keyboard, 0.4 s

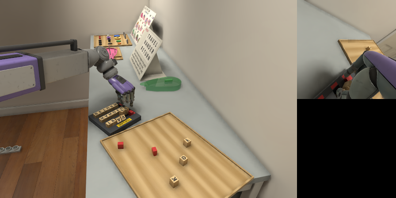R -91 505 773, -1 100 0, 92 0 -40, 14, tips 15 25 122, 15 70 123, 6 37 87, -9 31 78, -18 32 70. Base. Camera 1385, 1 53 85, 100 -1 0

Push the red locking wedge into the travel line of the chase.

> d8 r1 s14 q25 x1
